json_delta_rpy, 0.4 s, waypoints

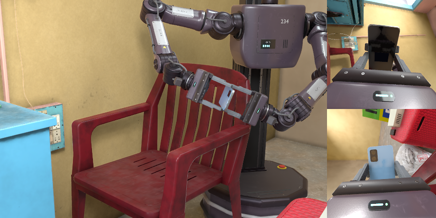R 465 -332 775, 60 74 -30, -2 -36 -93, 75. L 449 -309 766, -21 -91 37, 2 37 93, 75. Camera 1723 -757 1056, -96 16 -24, 17 99 0

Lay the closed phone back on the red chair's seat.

{"right": {"position": {"x": -0.2, "y": -0.2, "z": -0.2}, "rotation": {"roll": -0.4, "pitch": -0.1, "yaw": 0.0}, "grip": 0.61}, "left": {"position": {"x": 0.1, "y": 0.2, "z": 0.1}, "rotation": {"roll": -0.1, "pitch": 0.0, "yaw": 0.0}, "grip": 0.59}}
